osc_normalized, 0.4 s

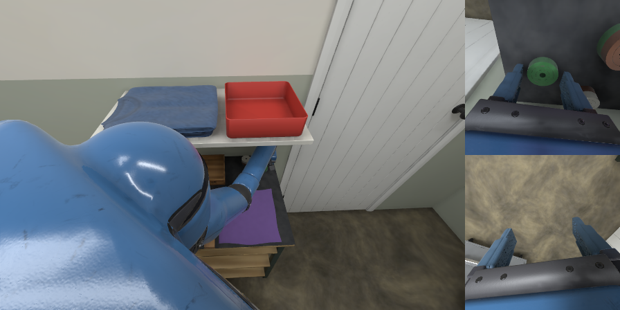R 516 -396 -7, 0 0 -100, 0 100 0, 94. L 614 471 24, 12 13 -98, -75 66 0, 62. Head 52 46. Camera 81 63 776, 43 55 -72, 78 -62 0

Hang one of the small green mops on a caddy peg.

[0.000, 0.000, 0.000, 0.000, 0.000, 0.000, -1.00, 0.001, -0.001, -0.045, 0.000, 0.000, 0.000, -0.26, 0.000, 0.000]
